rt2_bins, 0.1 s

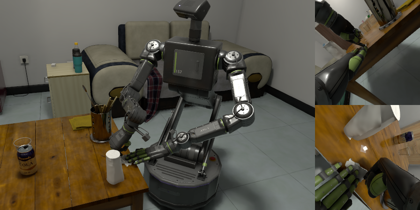R 539 -157 582, -37 -13 -92, 80 -55 -24, 0, tips 21 44 80, 17 48 125, 6 44 74, -10 40 66, -22 39 60. L 497 -51 519, 22 -33 -92, -53 75 -39, 29, tips 55 -104 74, 27 -143 97, 4 -154 101, -18 -145 97, -40 -123 85. Camera 1427 360 1323, -84 -33 -43, -39 92 5

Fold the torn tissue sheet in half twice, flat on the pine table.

0 128 128 128 128 128 128 255 128 128 128 128 128 128 128 128 128 128 128 128 128 128 128 129 129 127 128 128 128 177 128 128 128 128 128 128 128 128 128 128 128 128 128 128 128
